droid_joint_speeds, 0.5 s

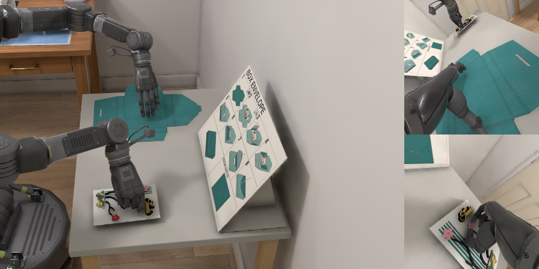R joints 106 48 -107 92 -122 89 -69, 585 -358 17, 0 0 -100, 44 -90 0, 8, tips 17 30 107, 18 62 108, 6 45 63, -10 42 56, -22 41 51. L joints 86 39 -77 82 103 -62 -44, 572 120 14, 1 -2 -100, -19 98 -2, 96, tips 15 36 106, 21 -130 107, 4 -130 108, -13 -131 105, -31 -124 85. Torso joints 172. Base. Camera 704 -1261 1042, 5 76 -64, 100 -3 4

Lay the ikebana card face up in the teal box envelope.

[0.08, 0.05, 0.03, 0.15, 0.00, -0.04, -0.20, 1.00, 0.000, 0.000, 0.000, 0.000, 0.000, 0.000, 0.000, 0.000, 0.000, 0.000, 0.000, 0.000, 0.000, 0.000, 0.000, -0.07, -0.03, 0.00, -0.05, -0.03, 0.05, -0.05, 0.00, 0.000, 0.000, 0.000, 0.000, 0.000, 0.000, 0.000, 0.000, 0.000, 0.000, 0.000, 0.000, 0.000, 0.000, 0.000, 0.000, 0.000, 0.000, 0.000]
